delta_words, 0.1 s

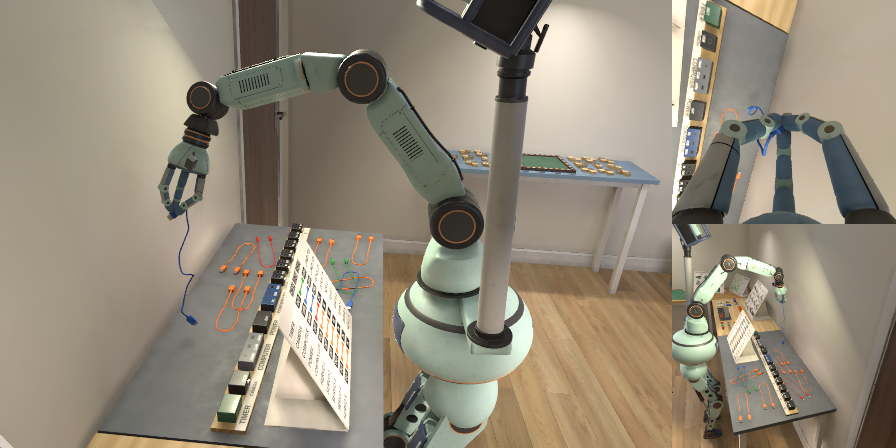R -348 444 1048, -29 91 -30, -93 -21 29, 4, tips 0 -11 146, 6 4 144, -11 6 146. Base. Camera 843, 2 41 91, 100 -4 0

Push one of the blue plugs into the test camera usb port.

R right 0 close 4t499509495i499500500m507490494 B500500500
